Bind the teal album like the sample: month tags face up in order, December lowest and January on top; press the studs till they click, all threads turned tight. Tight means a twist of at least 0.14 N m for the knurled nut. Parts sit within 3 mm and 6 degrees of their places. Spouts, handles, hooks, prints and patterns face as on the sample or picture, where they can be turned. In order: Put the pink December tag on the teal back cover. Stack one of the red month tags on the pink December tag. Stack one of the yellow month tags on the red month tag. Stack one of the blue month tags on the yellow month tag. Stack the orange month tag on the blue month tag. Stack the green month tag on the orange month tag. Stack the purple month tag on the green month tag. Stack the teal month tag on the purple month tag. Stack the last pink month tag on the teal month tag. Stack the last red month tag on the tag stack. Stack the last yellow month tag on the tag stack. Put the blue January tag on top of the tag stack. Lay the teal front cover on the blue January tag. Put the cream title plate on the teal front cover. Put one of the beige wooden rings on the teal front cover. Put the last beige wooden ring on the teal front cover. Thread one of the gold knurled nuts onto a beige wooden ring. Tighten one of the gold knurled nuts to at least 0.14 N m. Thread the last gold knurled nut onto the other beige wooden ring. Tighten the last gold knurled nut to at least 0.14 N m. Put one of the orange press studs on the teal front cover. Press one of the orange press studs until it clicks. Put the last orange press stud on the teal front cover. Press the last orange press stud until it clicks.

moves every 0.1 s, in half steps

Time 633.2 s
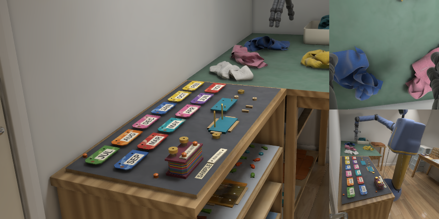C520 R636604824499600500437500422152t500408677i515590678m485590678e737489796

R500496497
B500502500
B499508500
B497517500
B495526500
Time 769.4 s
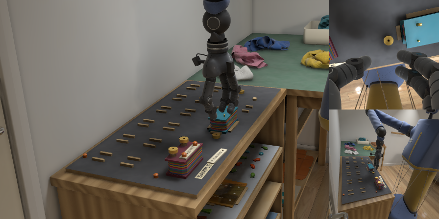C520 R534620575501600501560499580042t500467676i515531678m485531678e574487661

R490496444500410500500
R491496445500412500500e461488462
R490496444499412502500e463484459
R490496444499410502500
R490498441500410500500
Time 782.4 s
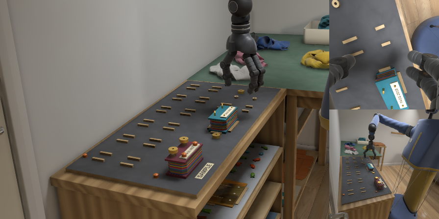C520 R559619632500600499562499422086t500440677i515547677m485549678e637495691

R532496563503528500500t500509500i500488486m500488488e574510512
R531494562503526500500t500509500i500488485m500487484e571510509
R530494559500524500500t500509498i500490490m500489488e571510506
R530496559500524500500t500511490i500490495m500490493e568510504
R532498560503520500500t500512486i500491499m500491498
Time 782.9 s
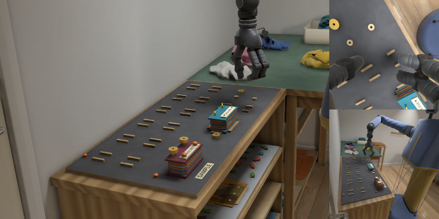C520 R567619649500600499542499409050t500456671i515529660m485529660e656497693

R532500560503512500500t500512485m500489500
R528514552501506498500t500511490i500495500m500495500
R521536539t500508496i500495500m500495500
R511560521t500506499e511534506
R505576506t500505500i500497500e495536506
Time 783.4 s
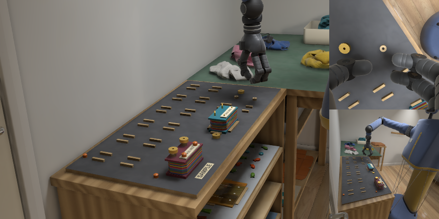C520 R572628660501600500539499408027t500471659i515521660m485521660e665502694

R502570497502500501500t500507500e489534504
R502548494t500506500m500499500
R501524496t500505500
Rt500501499i500499499m500498499
Rt500502499i500497499m500497499
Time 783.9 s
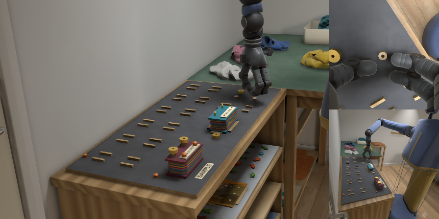C520 R572638660500600500539500408019t500478658i515519660m485519660e663508694

Rt500501500i500501500m500501500
Ri500500501m500500501
R500504500i500499500m500500501
R499514502t500502499i500497499m500497499
R500520500i500499499m500499499
R501522498t500503499i500498499m500498499
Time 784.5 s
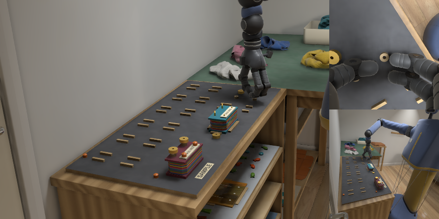C520 R572641660500600500539500408015t500480658i515517659m485517659e662509695

R502516497t500500501i500500501m500500501
Rt500501500i500499500m500498500
R500498497t500500501i500501501m500501501
Rm500501500
Ri500499500m500499500
Rt500505500i500495500m500495500
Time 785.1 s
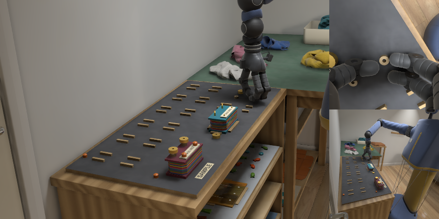C520 R572643660500600500539500408013t500481659i515517660m485516660e662510695

hold
Rt500505500i500495500m500495500
Rt500499500i500499500m500495500
Ri500500499m500495500
Rt500501499i500498499m500500499
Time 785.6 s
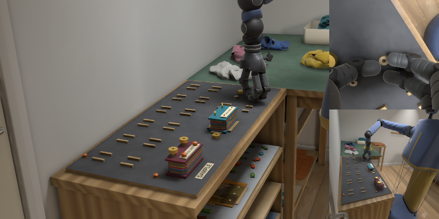C520 R572643660500600500539500408006t500484659i515514660m485509660e662510695

Rt500504499i500497499m500500499
Rt500504498i500496499m500500499
Ri500496498
hold
Ri500495498
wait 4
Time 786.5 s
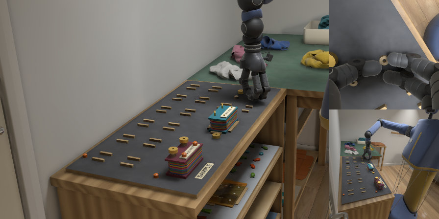C520 R572643660500600500539500408005t500484659i515514661m485509659e662510695

R500490497
R500478497
R491468485
R478462470e474480498
R461460452500510500500e450478497
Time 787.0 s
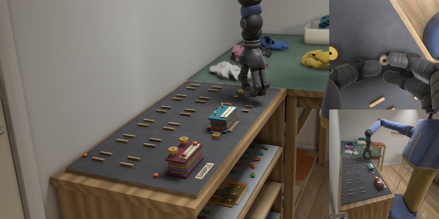C520 R570638658500600500539500408005t500485659i515514661m485509659e660508694

R450464441500524500500e437482497
R447468434500532500500e432488496
R449470435500534500500e434490494
R454472439500536500500e432490490
R454474442500536500500
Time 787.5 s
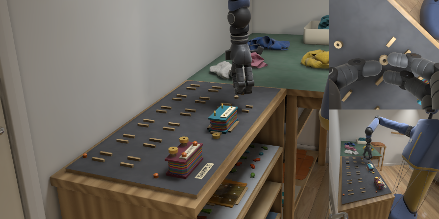C520 R557630642500600500513500401005t500485659i515514661m485509659e642503693

R452478441500536500500
R451482439500536500500
R450486437500534500500e431496485
R447490434500534500500e423500481
R447494434500530500500e425504480
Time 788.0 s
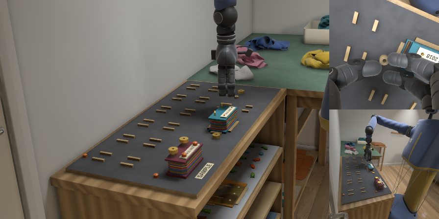C520 R544626627500600500481500402005t500485659i515514661m485509659e621501689

R447498434499524502500e427506477
R459500445499514502500t500503499i500494497e442510480
R471496462e463504486
R486498479e484506495
hold
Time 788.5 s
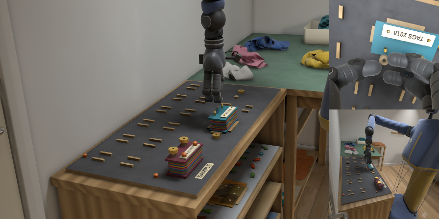C520 R535627616500600500470500405005t500484659i515514661m485509659e607502684

hold
R501498498
hold
R502496497
R506496495
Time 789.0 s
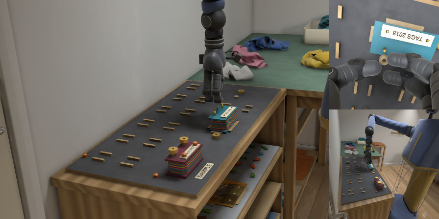C520 R535626615500600500470500405005t500484659i515514661m485509659e607502684

R509496495
R512496494
R512498494
R509500495
hold
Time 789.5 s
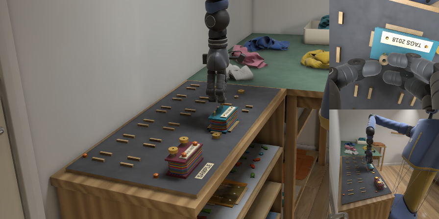C520 R537626615500600500470500405005t500484659i515514661m485509659e609502685

R501502496
R500502497
R501504498
R501504498
R501506496
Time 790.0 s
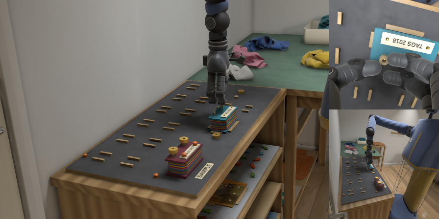C520 R538628615500600500470500405005t500484659i515514661m485509659e609503685

R501508496
R500510497
R500508497
R501508498
R501506498
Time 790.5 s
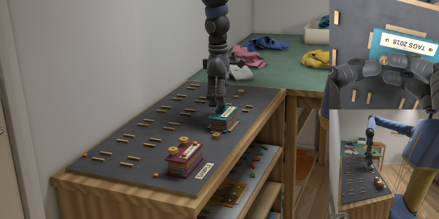C520 R538631615500600500470500405005t500484659i515514661m485509659e608505685

hold
hold
hold
Rt500502499i500497498
Rt500501500i500499500
Rt500499500i500501500m500502500
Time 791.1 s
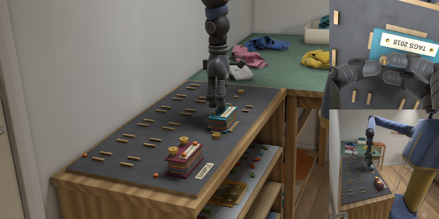C520 R537631615500600500470500405005t500484659i515514661m485509659e608506685

Rt500497500i500503500m500503500
Rt500495500i500505500m500505500
Rt500495500i500506500m500508501
Rt500497499i500504499m500507501
Rm500505501
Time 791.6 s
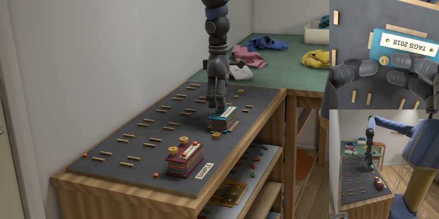C520 R538631615500600500470500405017t500479659i515519661m485517660e608506685

Ri500500499
hold
Rm500501500
hold
R500492497
R500480497t500501500
R504472505
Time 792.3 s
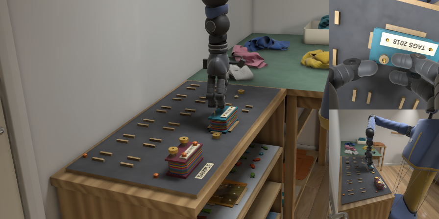C520 R537630615500600500470500405019t500479658i515520660m485519660e608505685

R509472522
R517478543500496500500e547486514
R524488567500492500500e570488521
R530498586500486500500e583496523
R534506594501484498500
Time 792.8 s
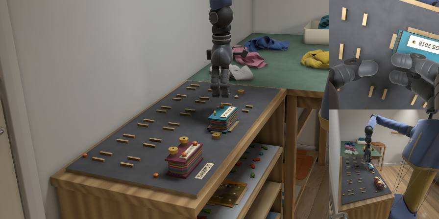C520 R542626628500600499475499403018t500479658i515520660m485519660e622501689

R534512594501482498500
R533522591503480500500
R533528591502480501500e573516516
R533530591502482501500e569514512
R531528587500484500500e557514508
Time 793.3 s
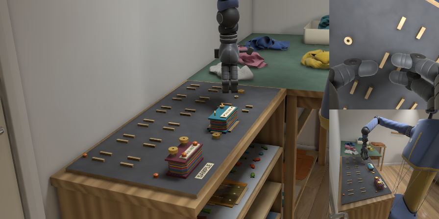C520 R551632653500600500492500400018t500479658i515520660m485519660e641504693

R529526578501488498500
R522520563503492500500
R517514541
R509506522
hold
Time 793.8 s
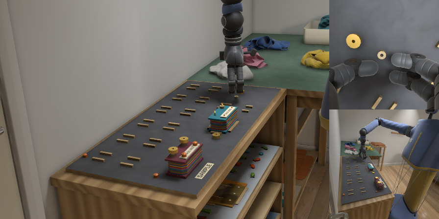C520 R556638668500600500499500400018t500479658i515520660m485519660e650507694

hold
hold
R501508498t500501500m500499500
R502518501t500502499i500498499m500498499
R503524500t500501500i500499500m500499500
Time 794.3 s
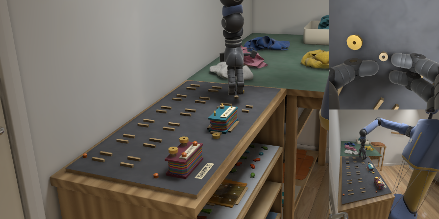C520 R556640669500600500499500400017t500480658i515519660m485519660e650509694

R501522498t500502499i500498499m500498499
R501514496t500502499m500498499
Rt500500501i500500501m500499500
Rt500501500i500499500m500499500
Rt500499501i500500501m500501501
R501498498t500503500i500496500m500497500
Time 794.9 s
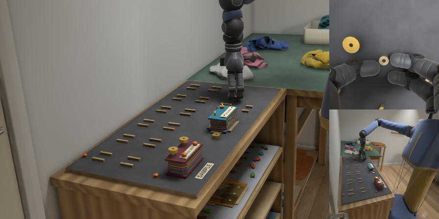C520 R556643669500600500499500400013t500482658i515518660m485517660e649511694

Rt500504500i500496500m500496500
Rt500504500i500495500m500495500
R500496497t500504500i500495500m500496500
Rt500499500i500501500m500496500
Ri500500499m500495500
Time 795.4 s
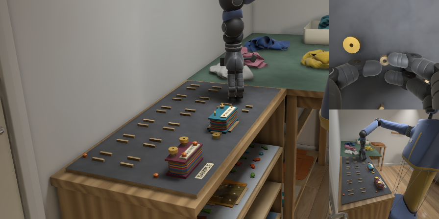C520 R556643669500600500499500400006t500485659i515515661m485511660e649511694

hold
Rt500502499i500498499m500501500
Rt500504499i500496499m500501499
Rt500502500i500499500m500498500
Rt500501499m500498500
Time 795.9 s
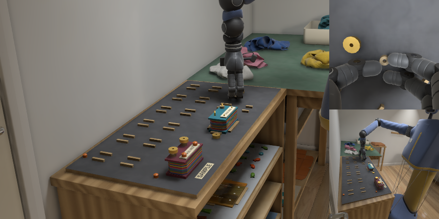C520 R556643669500600500499500400005t500485659i515515660m485509659e649511694

Rt500502498i500497498m500497499
hold
Rt500503499
Rm500499500
hold
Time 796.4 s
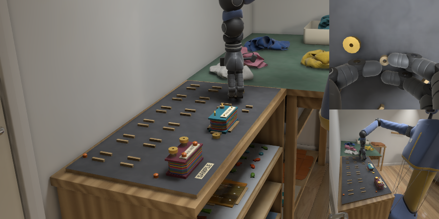C520 R556643669500600500499500400003t500485658i515515660m485506659e649511694

hold
hold
R500494497
R500484497
R499472492e501486498
R491462473e490482497
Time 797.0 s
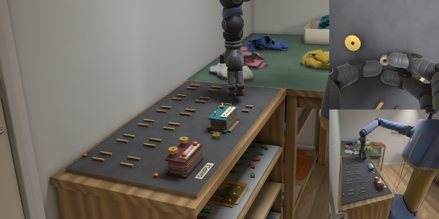C520 R556640668500600500499500400003t500485659i515515660m485506659e650509694

R481460450e477482497
R469460428500504500500e456486494
R460462411500506500500e440484492
R459462403500510500500e433486489
R460464401500510500500e430486486
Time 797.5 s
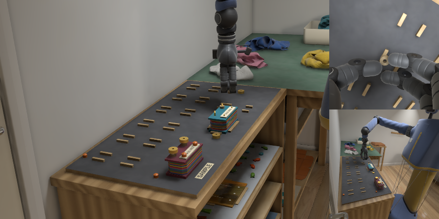C520 R547630648500600501493501400003t500485659i515515660m485506659e637504692

R458468400498512499500e428488485
R457474399498512499500e421490482
R458484397500512500500e416498478
R458492394500512500500e413504476
R458498394499510502500e412506470
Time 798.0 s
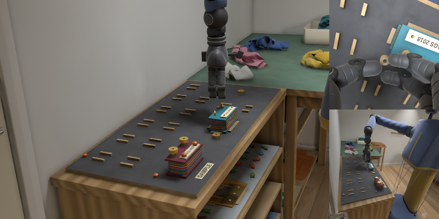C520 R536626621500600501482501402003t500485659i515515660m485506659e614501686

R457496399499510502500
R462496405
R466498416498504499500
R475498438
R485498461
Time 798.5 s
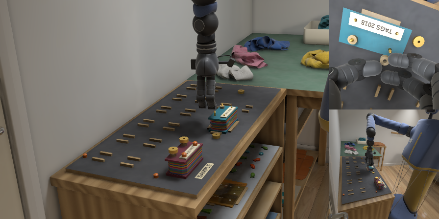C520 R527626601501600500478501402003t500485659i515515660m485506659e593503677

R493498480499500502500
hold
hold
hold
R502496497
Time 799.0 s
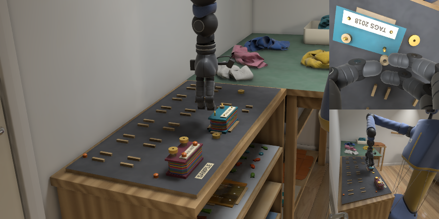C520 R527626600500600500478500402003t500485659i515515660m485506659e591503676

R507496498
R512498497e508496503
R512500497
R511498496
R511500496
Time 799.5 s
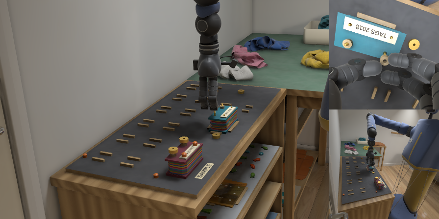C520 R530626600500600500478500402003t500485659i515515660m485506659e592502677

hold
R502502497
R501502498
R501504498
R500504497
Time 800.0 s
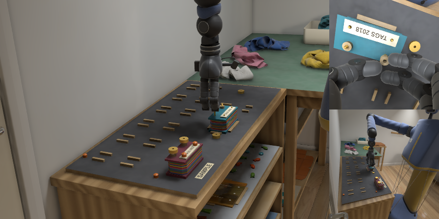C520 R530628600500600500478500402003t500485659i515515660m485506659e593503677

R500508497
R500508497
R502508497
R502508497
R502510497
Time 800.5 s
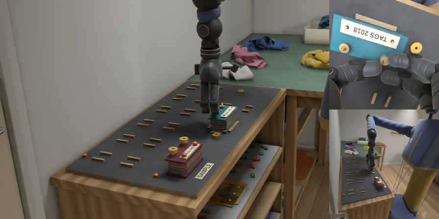C520 R530630600500600500478500402003t500485659i515515660m485506659e592505677

R500508497
hold
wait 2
Rt500502499i500497499
Rt500501500i500499500
Rt500499500i500501500m500501500
